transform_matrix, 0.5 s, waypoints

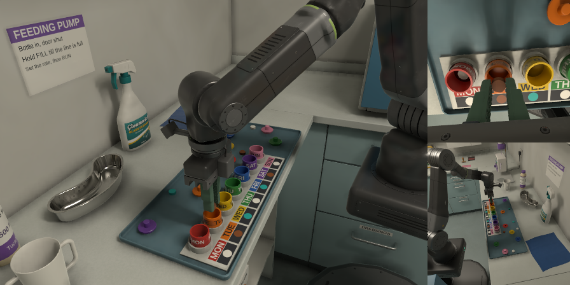R 373 432 956, 0 0 -100, 15 -99 0, 17. Camera 72 831 1371, 51 -71 -49, -83 -56 -5
matrix: 0.989 0.150 -0.002 0.373 0.150 -0.989 0.002 0.432 -0.001 -0.002 -1.000 0.956; gripper: 0.017

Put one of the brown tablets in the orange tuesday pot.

matrix: 0.989 0.150 -0.003 0.373 0.150 -0.989 0.000 0.432 -0.003 -0.001 -1.000 0.939; gripper: 0.027
